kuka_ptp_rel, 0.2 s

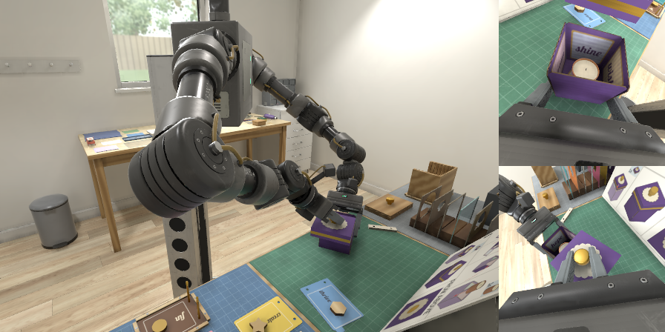R joints 18 71 -73 134 12 -37 -127, 394 -278 147, 67 38 -64, 49 -87 0, 26. L joints 54 -2 -91 53 -44 16 -153, 441 -153 28, -26 -72 -64, -94 34 0, 91. Torso joints 876. Base. Camera 242 -913 524, -11 93 -35, 99 11 -1

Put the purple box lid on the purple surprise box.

R: PTP_REL {A1 5.08, A2 -7.41, A3 -1.44, A4 -0.01, A5 -3.81, A6 -7.82, A7 1.10}
R: GRIP(0.0)
L: PTP_REL {A1 -0.01, A2 -0.03, A3 -0.02, A4 -0.10, A5 0.01, A6 0.06, A7 -0.04}
L: GRIP(88.6)
